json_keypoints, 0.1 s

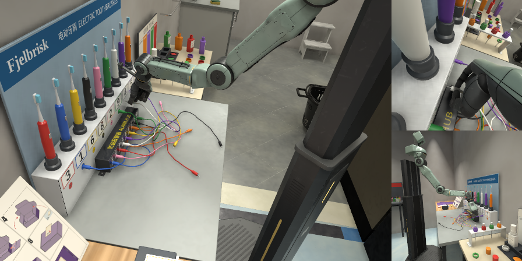R 698 216 91, 5 40 -92, 54 -78 -31, 0, tips 23 41 128, 25 67 131, 8 54 76, -13 52 67. Base. Camera -314 815 844, 55 -58 -60, -66 -75 11
{"arm": {"points": [692.0, 168.2, 200.5, 693.1, 223.9, 93.8, 703.9, 208.3, 87.6], "thumb": [22.9, 41.3, 128.3], "index": [24.9, 67.0, 130.9], "middle": [8.3, 53.8, 75.6], "ring": [-13.4, 52.3, 67.5]}, "base": [0.0, 0.0, 0.000]}

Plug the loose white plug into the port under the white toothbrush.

{"arm": {"points": [696.5, 172.4, 200.4, 698.1, 228.2, 93.7, 709.1, 212.3, 87.5], "thumb": [23.6, 46.4, 126.2], "index": [25.7, 62.1, 128.5], "middle": [8.3, 53.3, 76.4]}}
